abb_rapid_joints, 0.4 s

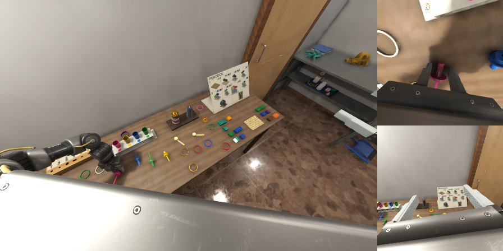R joints -29 57 64 142 -45 7 -101, 408 -395 584, 84 53 -7, 53 -81 24, 110. L joints 17 61 -53 91 -66 -24 -62, 276 469 22, -17 -5 -98, 24 -97 0, 40. Torso joints 911. Base. Head 8 55. Camera 122 10 816, 57 8 -82, 14 -99 0
T_ROB_R: MoveAbsJ [-28.6,57.1,64.2,141.8,-44.7,7.3,-100.5], vmax, fine, tool0;
T_ROB_R: g_MoveTo 110.0;
T_ROB_L: MoveAbsJ [16.5,60.6,-52.9,90.6,-66.5,-23.7,-62.0], vmax, fine, tool0;
T_ROB_L: g_MoveTo 39.9;
Set_torso [910.7];
Set_base [0.0,0.0,0.0];
Set_head [8.0,55.1];

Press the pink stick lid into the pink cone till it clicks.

T_ROB_L: MoveAbsJ [16.1,60.1,-53.1,89.7,-65.4,-24.0,-62.9], vmax, fine, tool0;
Set_base [0.3,0.0,0.0];
Set_head [7.9,55.0];
